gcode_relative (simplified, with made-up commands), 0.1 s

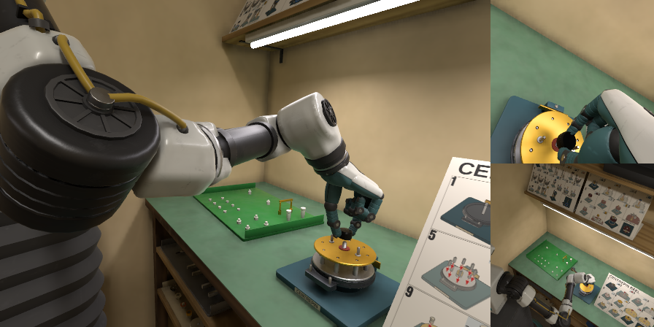R 424 -490 116, 0 0 -100, 86 -50 0, 8, tips 16 31 124, 15 62 125, 7 45 63, -11 43 56, -22 42 51. Base. Camera -58 -657 323, 74 64 -19, 66 -75 4

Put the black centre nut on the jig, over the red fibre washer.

G91 G1 X0.0 Y0.0 Z0.0 A0.0 B0.0 C0.0 S0.0
